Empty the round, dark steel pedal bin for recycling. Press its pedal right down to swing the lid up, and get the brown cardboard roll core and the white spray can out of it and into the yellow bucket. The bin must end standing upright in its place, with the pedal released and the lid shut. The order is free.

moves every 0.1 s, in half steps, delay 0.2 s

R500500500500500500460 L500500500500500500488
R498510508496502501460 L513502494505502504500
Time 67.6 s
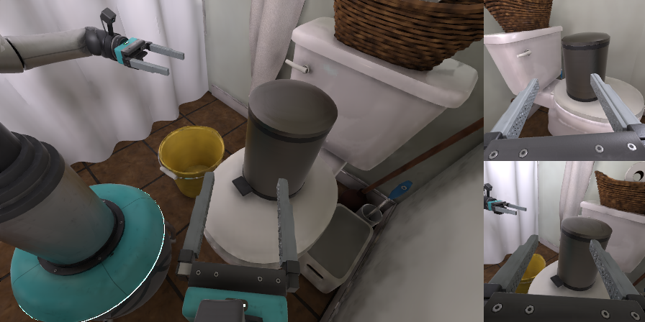C551 R503558289508507599600498492080e431556222 L460575391596507473473498404080e370553350

R499526523489504502460 L533508484512502506500
R499542537482508503460 L555512474518504512500
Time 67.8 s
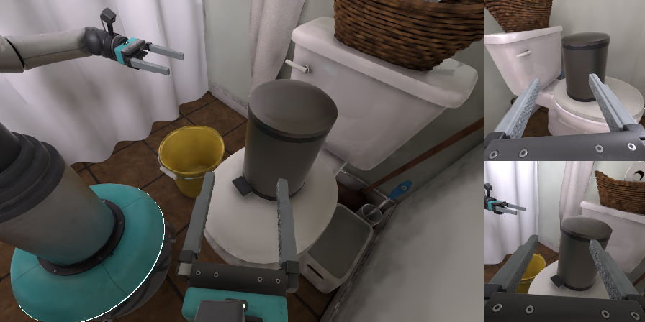C551 R503558290508509599600498492070e431556222 L461575390596508472472500404068e370553351

R500554546478512503460 L571514468522508519500
R499564552475514505460 L574508466525510522500
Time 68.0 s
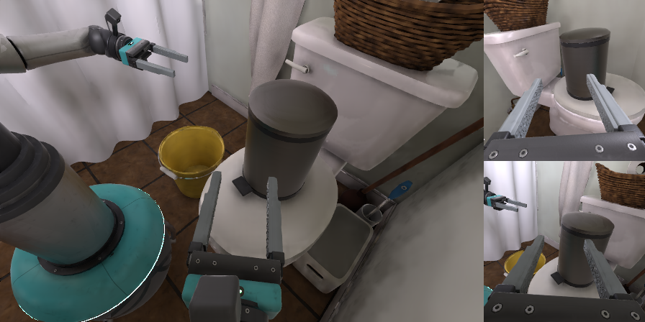C551 R503561293510513599600499490057e431556222 L465576389595512472472503404068e370554351

R500570553475516505460 L572502467524508525500
R500572553476518504466 L569496469524508525500
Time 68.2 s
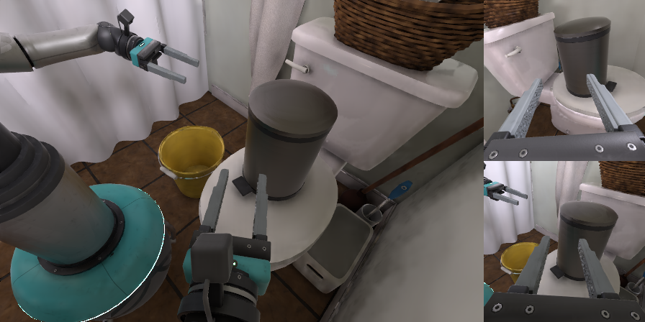C551 R503568298514522597599499486039e429557223 L473577385593521470468509406068e371554352

R499574554477520506500 L567488473523508526500e531504556
R499574552478522508500e483520539 L563480476521508527500
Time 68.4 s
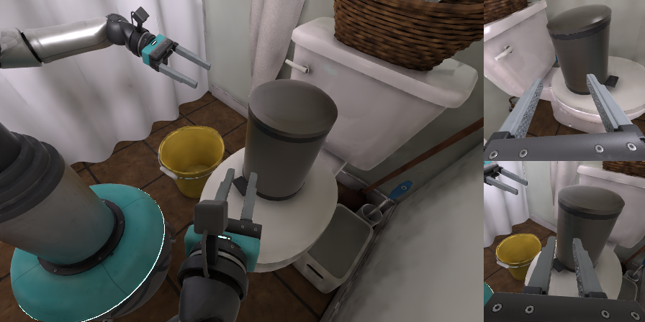C551 R503577305521533592598499478016e427559226 L483577380589535470463516409068e374555360

R500574549480524506500e479522546 L559474476521508527500
R501576548483524507500e476522553 L554468480519508528500
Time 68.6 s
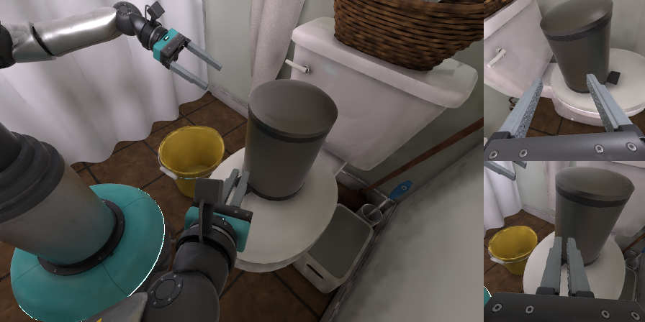C551 R503583310525539589596500473003e427560227 L488575378585543470459519411068e376555363

R500576546485526506500 L551462482516508530500
R501576543487528506500 L547456484514508531500
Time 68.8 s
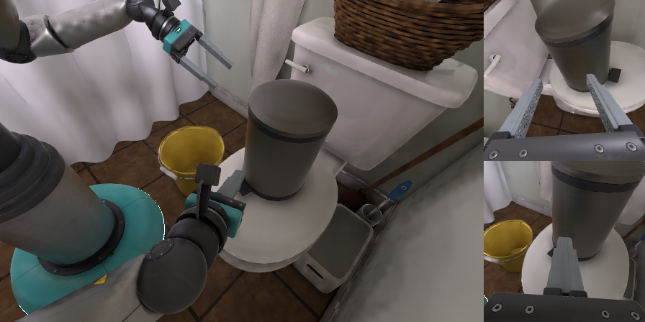C551 R502591315532545583593500464000e424562232 L494572376580553472455522414068e382556370

R500572539489530505500 L544448487514508531500
R501568536491528504500 L541446489513506530500
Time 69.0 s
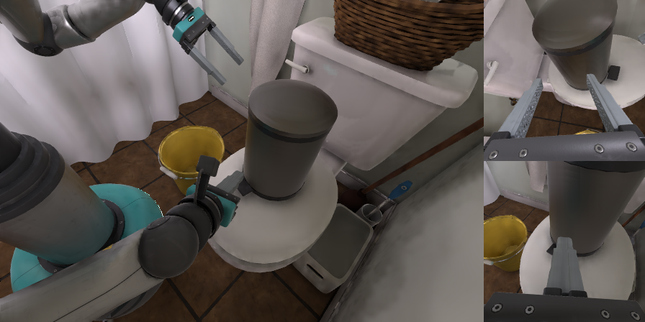C551 R503600320539550577590500455000e422564239 L500568374572564473450521416068e391555379

R500564532492526503500 L536444492510506529500
R500552524495522503500 L529452492508506526500
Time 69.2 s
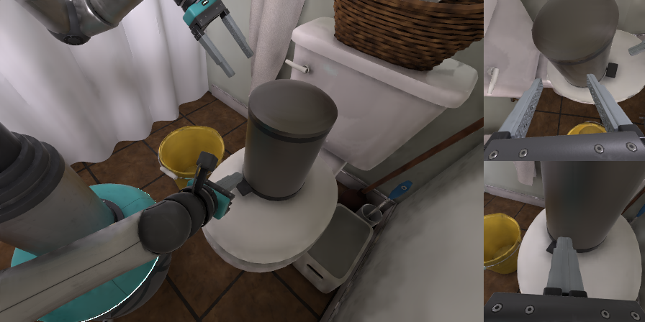C551 R503607324546554571584500446000e418566246 L504562373564573475445520419068e404552388

R498540518495518503500 L521462495506504520500
R500524510497512502500 L512476496505502511500
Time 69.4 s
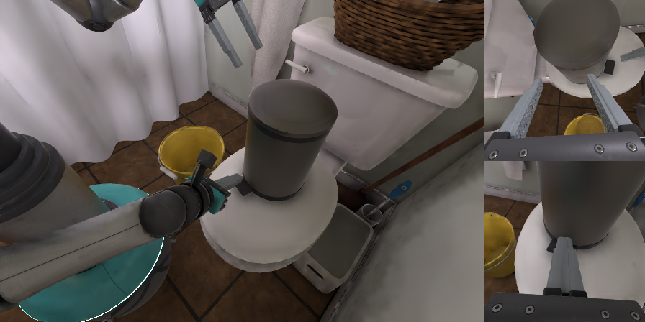C551 R503614328551556565579500439000e415567254 L508556372555580477442517421068e416547395

L506490498
R498502501
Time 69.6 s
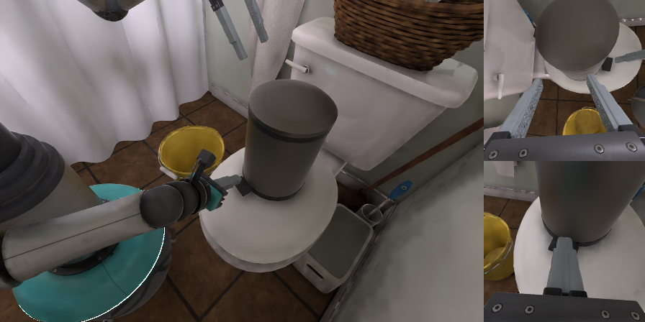C551 R503617330554557562575500434000e413567260 L510552372549584478440515422068e425542398

hold
R500500500
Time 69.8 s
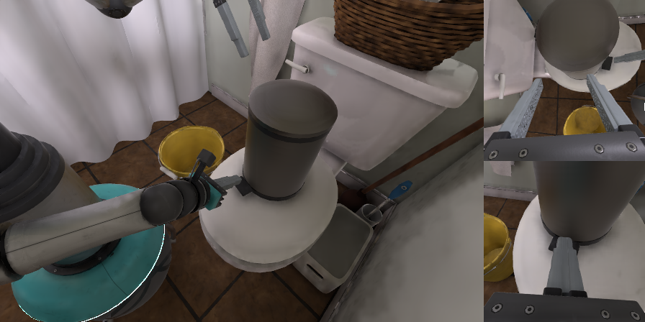C551 R503618330555557561574499433000e413567262 L510552371549585479440515422068e428540399

R509510506
R519528516
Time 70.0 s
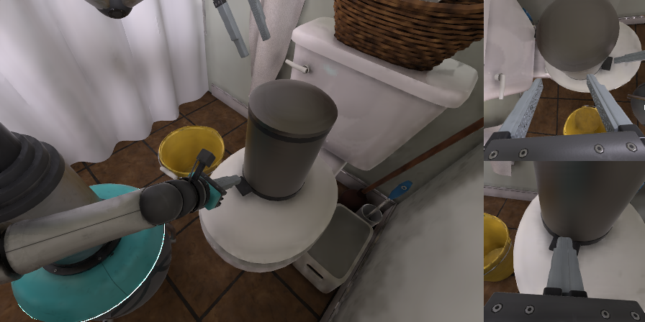C551 R503618330555557561574499433000e412567262 L510552371549585479440515422068e428540399

R520536518
R514536513
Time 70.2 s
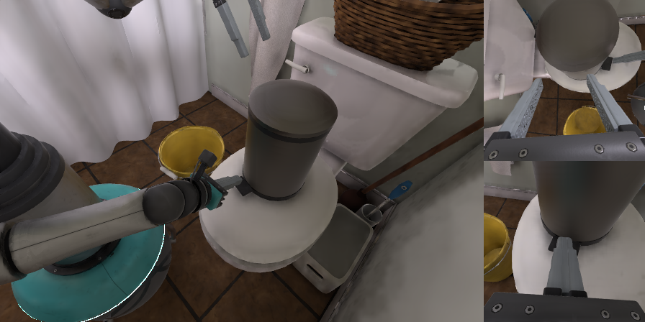C551 R504620331555557561574499433000e413567262 L510552371549585479440515422068e428540399

R507532507
R502526503
